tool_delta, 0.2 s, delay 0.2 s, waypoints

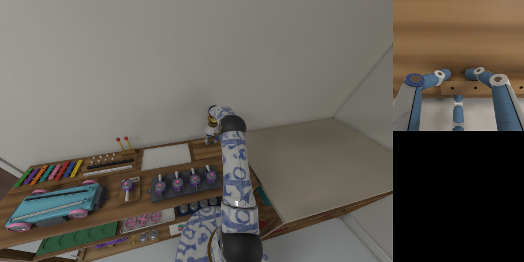R 103 679 658, -1 100 -1, -96 -1 28, 35, tips 0 -24 146, 20 10 145, -25 14 146. Base. Camera 1486, 0 66 75, 100 0 0

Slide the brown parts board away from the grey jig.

R501500500500500501499t500495500i504503500m502500499 B500499500
